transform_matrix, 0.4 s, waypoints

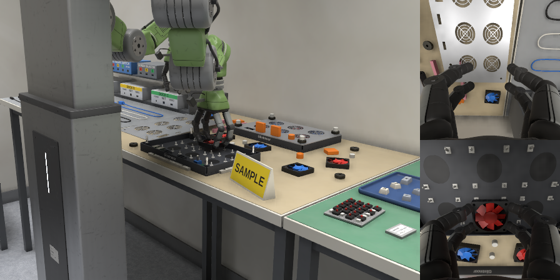R 313 1 36, 0 0 -100, 0 100 0, 53, tips 18 -34 146, 18 35 146, -18 35 146, -18 -34 146. L 454 351 131, 0 0 -100, 1 100 0, 54, tips 18 35 147, 18 -35 147, -18 -35 146, -18 35 146. Base. Camera -541 -955 382, 64 72 -26, 75 -66 1
right matrix: -1.000 -0.005 -0.003 0.313 -0.005 1.000 -0.004 0.001 0.003 -0.004 -1.000 0.036; gripper: 0.053; thumb: 0.018 -0.034 0.146; index: 0.018 0.035 0.146; middle: -0.018 0.035 0.146; ring: -0.018 -0.034 0.146
left matrix: -1.000 0.005 0.005 0.454 0.005 1.000 -0.001 0.351 -0.005 -0.001 -1.000 0.131; gripper: 0.054; thumb: 0.018 0.035 0.147; index: 0.018 -0.035 0.147; middle: -0.018 -0.035 0.146; ring: -0.018 0.035 0.146
base: 0.000 0.000 0.000

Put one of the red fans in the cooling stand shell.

right matrix: -1.000 -0.005 -0.002 0.312 -0.005 1.000 -0.003 0.001 0.002 -0.003 -1.000 0.024; gripper: 0.038; thumb: 0.018 -0.005 0.137; index: 0.018 -0.007 0.130; middle: -0.018 -0.008 0.130; ring: -0.018 0.006 0.131
left matrix: -1.000 0.005 0.004 0.454 0.005 1.000 -0.001 0.351 -0.004 -0.001 -1.000 0.131; gripper: 0.055; index: 0.018 -0.036 0.147
